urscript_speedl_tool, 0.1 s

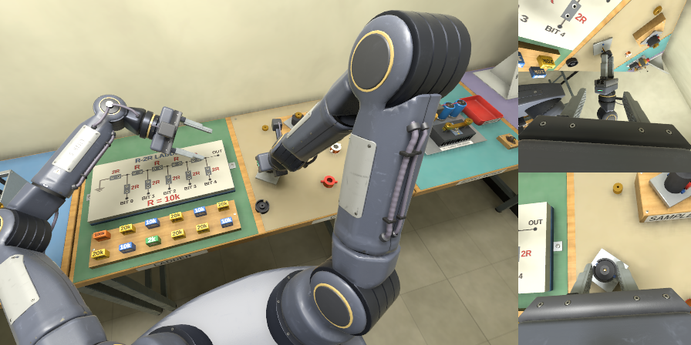R 35 635 469, -16 86 49, 96 2 28, 41. L -148 515 448, 90 44 -4, 28 -50 82, 64. Camera 692, 0 82 57, 100 0 0

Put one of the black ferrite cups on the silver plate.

speedl(in_tool([-0.011, -0.003, 0.017, 0.00, 0.00, 0.00]), a=5) # right
rq_move(172) # right
speedl(in_tool([0.000, 0.000, 0.000, 0.00, 0.00, 0.00]), a=5) # left
rq_move(108) # left
